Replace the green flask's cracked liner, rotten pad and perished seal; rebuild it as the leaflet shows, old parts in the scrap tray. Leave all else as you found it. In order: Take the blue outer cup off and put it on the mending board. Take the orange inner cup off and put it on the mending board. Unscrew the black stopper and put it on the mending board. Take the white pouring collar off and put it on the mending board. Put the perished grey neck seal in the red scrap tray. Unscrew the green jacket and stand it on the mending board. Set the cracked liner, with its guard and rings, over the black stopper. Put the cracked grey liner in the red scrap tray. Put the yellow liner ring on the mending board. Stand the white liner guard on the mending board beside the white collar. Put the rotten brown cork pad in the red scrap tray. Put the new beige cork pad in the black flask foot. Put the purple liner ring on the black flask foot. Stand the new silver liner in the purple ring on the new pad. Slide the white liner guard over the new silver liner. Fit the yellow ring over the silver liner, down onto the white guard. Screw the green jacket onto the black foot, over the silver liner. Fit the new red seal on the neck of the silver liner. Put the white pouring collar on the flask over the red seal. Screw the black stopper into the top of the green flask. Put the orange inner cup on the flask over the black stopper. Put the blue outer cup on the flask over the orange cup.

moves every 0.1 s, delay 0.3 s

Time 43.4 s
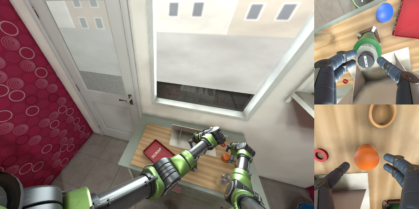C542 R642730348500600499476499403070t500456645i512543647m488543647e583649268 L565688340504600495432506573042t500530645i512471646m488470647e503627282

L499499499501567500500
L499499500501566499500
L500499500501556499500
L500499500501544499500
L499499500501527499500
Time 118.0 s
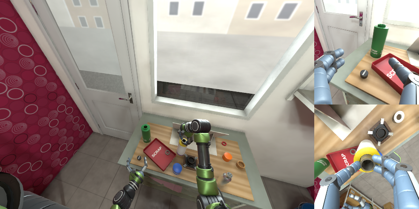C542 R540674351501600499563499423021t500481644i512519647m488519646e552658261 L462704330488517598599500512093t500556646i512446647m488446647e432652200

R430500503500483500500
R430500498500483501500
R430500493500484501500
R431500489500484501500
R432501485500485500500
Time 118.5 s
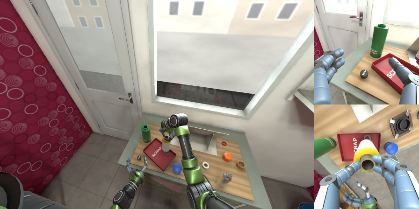C542 R511675357502600499580498440021t500481644i512519647m488519646e543654271 L462704330488517598599500512093t500556646i512446647m488446647e432652200

R433502483500485500500t500512496
R434506482500487500500
R438511482500488501500
R449518484500491501500
R463521488500493501500
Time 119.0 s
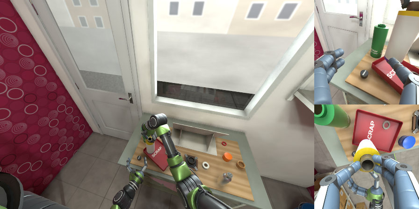C542 R481676353502600499592498461021t500481644i512519647m488519646e532650275 L462704330488517598599500512093t500556646i512446647m488446647e432652200

R479522493i500489496m500489496
R491518496
R498511498501499500500t500512496
hold
R501500499
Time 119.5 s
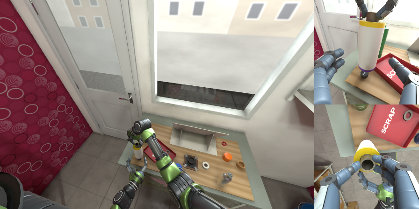C542 R461683348502600498596498473022t500481645i512519647m488519646e524647275 L462704330489517598599500512093t500556646i512446647m488446647e432652200

hold
hold
hold
hold
R502498499
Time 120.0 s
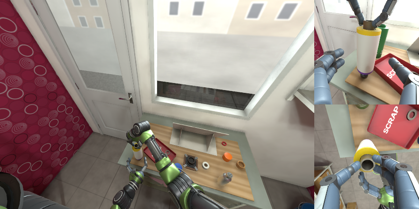C542 R460687348502600499597498474022t500480645i512519646m488519646e524648274 L462704330489517598599500512093t500556646i512446647m488446647e432652200

R503498499
hold
hold
hold
R501501498500500501500 L501499504
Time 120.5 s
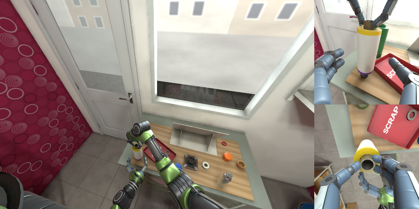C542 R460687348502600499597498474022t500480645i512519646m488519646e524648274 L462704330489517598599500512093t500556646i512446647m488446647e432652200

R501504497501500502500 L500499511
R502507497 L499499520
R502507497 L498499525
R501505498500500501500 L498499529
R501504499 L497500529
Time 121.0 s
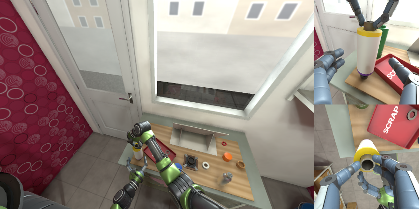C542 R460687348501600499597499474022t500480645i512519646m488519646e525648274 L462704331489517598599500512093t500556646i512446647m488446647e433653201

L498500525
L499499519
R501500498 L499499511
hold
hold
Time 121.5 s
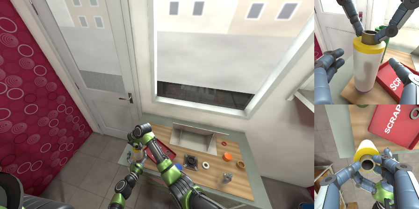C542 R460690348500600500597500474022t500480645i512519646m488519646e525649272 L461704343489517598599500512093t500556646i512446647m488446647e438657209

hold
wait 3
L502499499
hold
hold
hold
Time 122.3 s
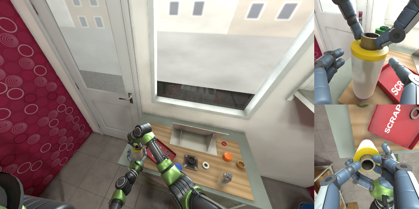C542 R460690347500600500597500474022t500480645i512519646m488519646e525649273 L460704346489517598599500512093t500556646i512446647m488446647e439658212

Lt500497500i500504500m500503500
Lt500496500m500504500
Lt500496500i500504500
Lt500496500i500504500m500504500
Lt500496500i500505500m500504500
Lt500496500m500504500
Lt500496500i500505500m500504500
Lt500496500i500505500m500504500
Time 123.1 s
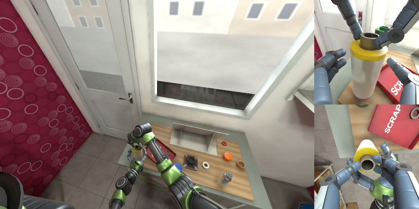C542 R460690347500600500597500474022t500480645i512519646m488519646e525649273 L461704346489517598599500512084t500551646i512450647m488450647e439658212

Lt500495500i500505500m500505500
L501500499i500505500m500505500
L501503499t500495500i500505500m500505500
L501506499t500495500i500505500m500505500
L501509499t500495500i500505500m500505500
L501511499t500495500i500505500m500505500
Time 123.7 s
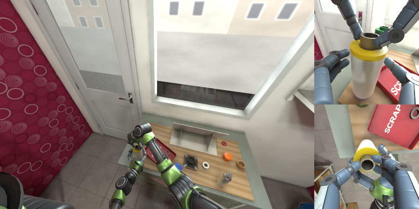C542 R460690347500600500597500474022t500480645i512519646m488519646e525649273 L461704346489517598599500512070t500544646i512458647m488457647e439658212

L501511499t500495500i500505500m500505500
L501512499t500494499i500504499m500504499
L501512498t500481496i500514498m500514498
L501512498t500469490i500524494m500524494
L501512498t500466488i500527493m500527493
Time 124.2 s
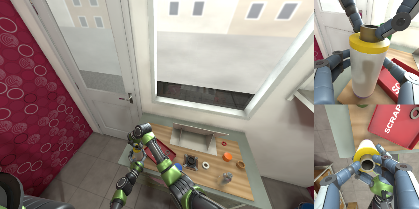C542 R460690347500600500597500474022t500480645i512519646m488519646e525649273 L461707346488517598599500512059t500539646i512463647m488462647e439658214

L500513498t500466488i500530492m500530492
L500512498
L500511497
L500509497
L500508497
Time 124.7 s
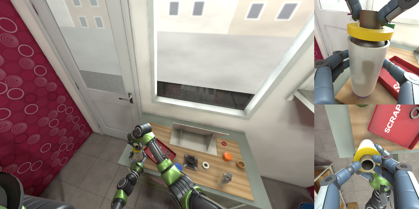C542 R460690347500600500597500474022t500480645i512519646m488519646e525649273 L461712347489517598599500512055t500535644i512464647m488463646e439659216

L500506497
hold
hold
hold
L500503497
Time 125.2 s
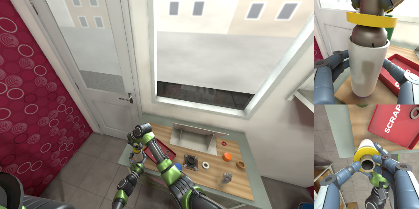C542 R460690347500600500597500474022t500480645i512519646m488519646e525649273 L461715347489517598599500512055t500535644i512464647m488463646e439659218

L500505497
L500507497
L501506498
L501506498
L501506498
L501507498
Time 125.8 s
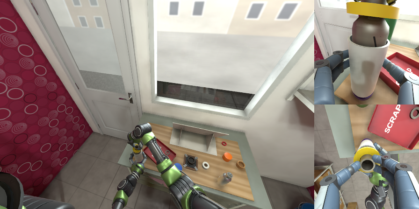C542 R460690347500600500597500474022t500480645i512519646m488519646e525649272 L461717346488517598599500512055t500535644i512464647m488463646e440660218

L501506498
L501506499
L501505499
L500504499
hold
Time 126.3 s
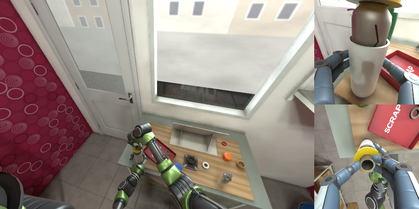C542 R460690347500600500597500474022t500480645i512519646m488519646e525649272 L461720346488517598599500512055t500535644i512464647m488463646e440660220

hold
hold
hold
L501500499
hold
hold
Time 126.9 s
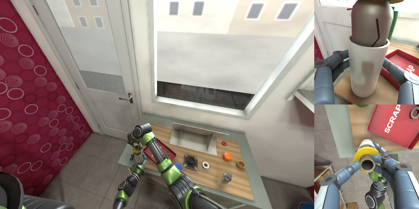C542 R460690348500600500597500474022t500480645i512519646m488519646e525649273 L461721347489517598599500512055t500535644i512464647m488463646e440660221

L500500499
Lt500480495i500519496m500519496
L500501498t500496500i500503500m500503500
Lt500501500i500499500m500499500
Lt500502500i500497500m500497500
R501497499 L501498499t500503500i500497500m500497500
R501491499 L501491499t500506500i500494500m500494500
R501483499 L501481499t500509500i500493500m500493500
R500475499 L501469498t500507501m500495500
R500472499 L501461498
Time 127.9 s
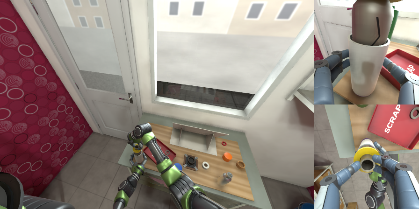C542 R460690347500600500597500474022t500480645i512519646m488519646e525649273 L461721346489517598599500512061t500539645i512461647m488460647e440660221

R500474499 L501456498
R501479499 L500458498
L500464498
L500474499
R501498499
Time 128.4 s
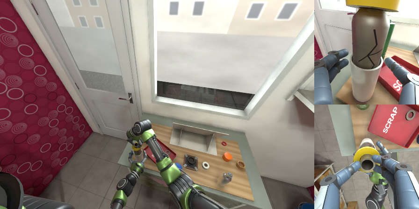C542 R460681347500600500597500474022t500480645i512519646m488519646e524648274 L461709346489518598599500512075t500547646i512455647m488454647e439658214

L501494499
hold
hold
Lt500498500i500502500m500502500
Lt500495500i500505500m500505500
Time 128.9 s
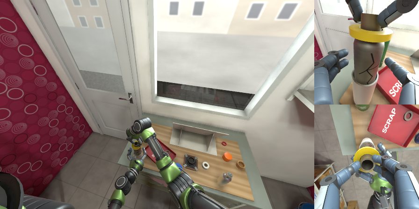C542 R460679348500600500597500474022t500480645i512519646m488519646e524647274 L461699346489517598599500512075t500547646i512454647m488454647e438657210

hold
Lt500495500i500505500m500505500
Lt500495500i500505500m500505500
Lt500495500i500505500m500505500
Lt500495500i500505500m500505500
Lt500495500i500505500m500505500
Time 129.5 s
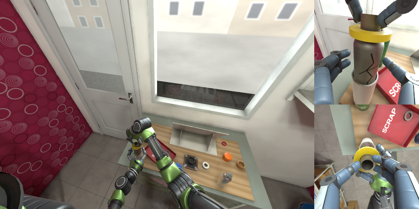C542 R460679347500600500597500474022t500480645i512519646m488519646e524647274 L461699346489517598599500512065t500542646i512459647m488459647e438657210

Lt500495500i500505500m500505500
Lt500495500i500505500m500505500
Lt500495500i500505500m500505500
Lt500500499i500505500m500501500
Lt500494499i500504499m500504499
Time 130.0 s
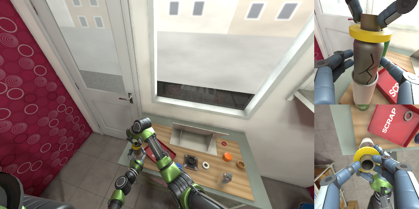C542 R460679347500600500597500474022t500480645i512519646m488519646e524647274 L461699346489517598599500512052t500535646i512466647m488466647e438657210

Lt500484496i500511498m500512498
Rt500506498i500495498m500494498 Lt500474492i500518495m500519495
Rt500501500i500499500m500499500 Lt500473491i500520495m500520495
Rt500499500i500502500m500502500 Li500521494m500521494
Rt500498500i500503500m500503500 Lm500522494
Rt500497500i500504500m500504500
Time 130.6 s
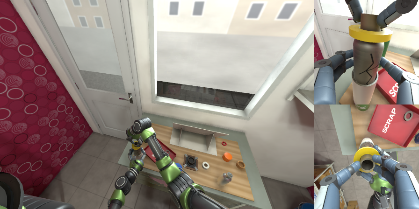C542 R460679347500600500597500474022t500480645i512519646m488519646e524647274 L461699346489517598599500512047t500532645i512469647m488468647e438657210

Rt500492500i500508500m500508500
Rt500483500i500516500m500516500
R501500498t500478500i500521500m500521500
R501502498t500483500
R501505499i500511500
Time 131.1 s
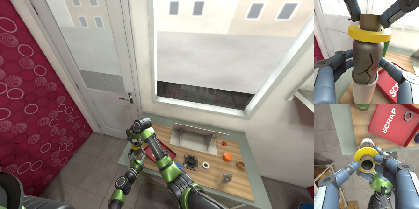C542 R460678347500600500597500474031t500476645i512524647m488524646e524647274 L461699346489517598599500512046t500531645i512469647m488468646e438657210

R501508499
R501510500
R501508500
R501505499
hold
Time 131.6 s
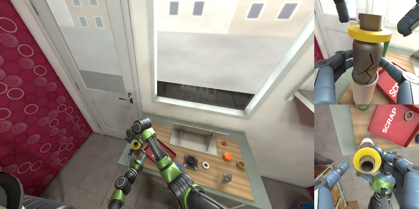C542 R460680348500600500597500474072t500455645i512544647m488544646e524648274 L461699346489517598599500512046t500531645i512469647m488468646e438657210

hold
hold
hold
Rt500505500i500495500m500495500
hold
Rt500505500m500495500
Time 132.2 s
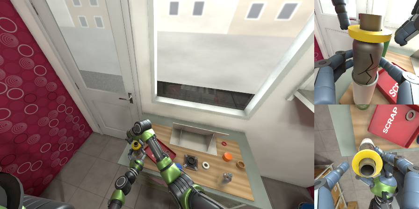C542 R460682348500600500597500474073t500454645i512545647m488544646e525648274 L461699346489517598599500512046t500531645i512469647m488468646e438657210

Rt500505500i500495500m500495500
Rt500505500i500495500m500495500
Rt500505500i500495500m500495500
Rt500501500i500495500m500500501
R501498499t500503500i500497500m500497500
R501495499t500512498i500491499m500491499
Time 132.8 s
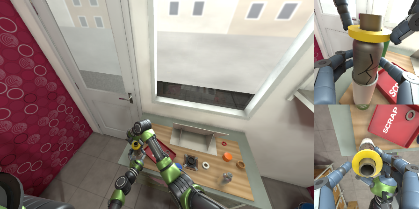C542 R460682348500600500597500474060t500461645i512538647m488538646e525648274 L461699346489517598599500512046t500531645i512469647m488468646e438657210

R501491499t500521495i500485497m500484497
R501487499t500523494i500483496m500482496
R501484499t500523494i500481496m500481496
R501483499m500480496
R501482499
R500481499
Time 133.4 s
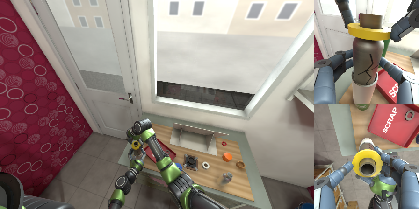C542 R460681348500600500597500474055t500464645i512536647m488537647e524648274 L461699346489517598599500512046t500532645i512469646m488468646e438657210

R500480499
R500479499
R501482498
R502488499
hold
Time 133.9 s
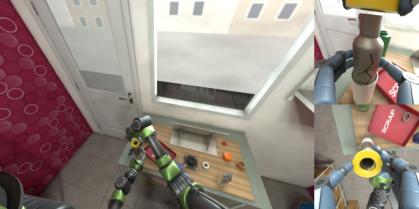C542 R460673348500600500597500474055t500464645i512536647m488537647e523646276 L461699346489517598599500512046t500532645i512469646m488468646e438657210

hold
R501499498
hold
hold
R504493499500501500500
R510488499500502500500
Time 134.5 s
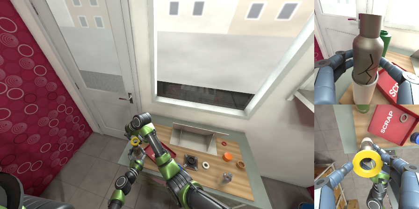C542 R460669348500600500597500474055t500464645i512536647m488537647e523645277 L461699346489517598599500512046t500532645i512469646m488468646e438657210

R525485500500504500500
R541486500500505500500 L501498499
R556491500500507500500 L501491499
R565496500500508500500 L502483499
R569501500500510500500 L501470498
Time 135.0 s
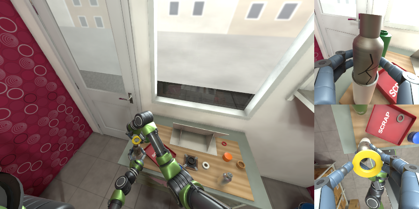C542 R465666348500600500596500471055t500464645i512536647m488537647e524646277 L461699346489517598599500512046t500532645i512469646m488468646e439657210

R570503500500511500500 L501460498
R570505500500511499500 L500454498
R570507500500512499500 L502454499499499499500
R569508499500513499500 L507461502496499499500
R568509499500513499500 L515471504493498498500
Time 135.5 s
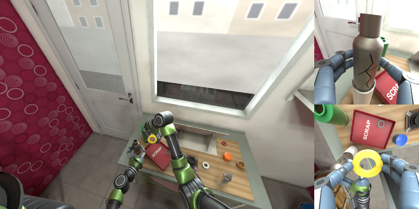C542 R492665348499600500591501459055t500464645i512536647m488537647e535652272 L461689346489517598599500511046t500531645i512469646m488468646e438656207

R561508498500512499500 L523484507489497497500
R553506498500511500500 L529494509487496495500
R547506497500510500500 L532500511485495494500
R550506495500511500500 L538506513480494492500
R556507493500512499500 L542510515475493491500
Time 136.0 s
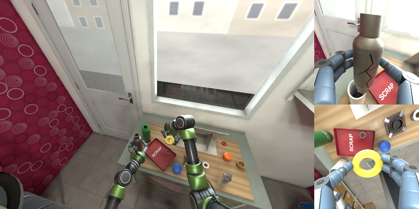C542 R520668349500600500582500443055t500464645i512536647m488537647e546656266 L466676348487527595599499514046t500531645i512469646m488468646e434656207

R562507492500514499500 L545515516471492488500
R565509490500515499500 L544519516469491487500
R567509488500516499500 L542524515467492485500
R567509486500516500500 L538529514467493483500
R567508484500516500500 L533535512467494482500
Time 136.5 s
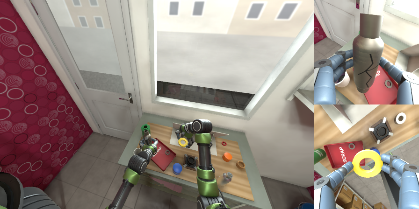C542 R544671346500600500570500429055t500464645i512536647m488537647e553658260 L483681354485558580597493524046t500531645i512469646m488468646e435661226

R566508482500516499500 L527540511468494481500
R565508481500517499500 L521545509469495480500
R565509479500517499500 L515550507470495479500t500475493i500522494
R564509478500516499500 L509556505472496479500
R564509476500516499500 L504560504474497479500
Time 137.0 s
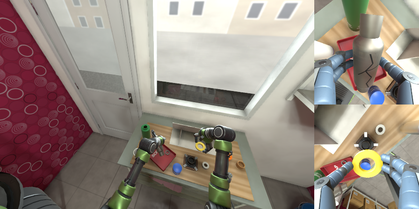C542 R572676340499600500552501414055t500464645i512536647m488537647e558660253 L498697359497591542591485539046t500531645i512469646m488468646e446662249

R564510476500516499500 L500558503479498482500
R563512475499516499500 L498551501484498486500
R562516475499515499500 L498539500490499491500
R561519475500514499500 L499527499
R559525476500514499500 L499517499
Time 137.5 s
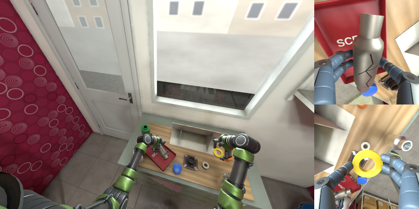C542 R600680331499600500529501404055t500464645i512536647m488537647e562661248 L502722360524597505583477551046t500532645i512469646m488468646e450659265

R556531477500514499500 L500512498
R549540480500513499500 L499507499
R542548482500512499500
R531556487500512499500
R520562491500511499500 L499499499
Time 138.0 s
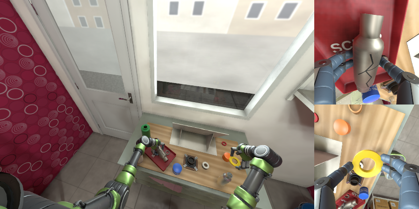C542 R626691321499600500508500400055t500464645i512536647m488537647e567660247 L502732360529596499581476553046t500532645i512469646m488468646e450657271

R509566495500510499500
R503568497500509499500
R499563498500508499500
R498555499500507499500
R498541499
